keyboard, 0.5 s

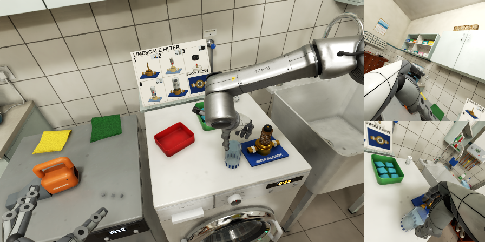R 128 529 479, -1 100 0, 72 0 70, 68, tips 12 9 134, 25 92 135, 7 92 135, -12 93 131. L -238 325 167, -3 28 96, 91 41 -10, 104, tips 9 10 133, 25 -112 135, 6 -113 135, -11 -113 131. Base. Camera 663, -7 66 75, 99 10 0

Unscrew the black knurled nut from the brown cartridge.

R> d16 r41 w4 e44 x1 index -1 1 0
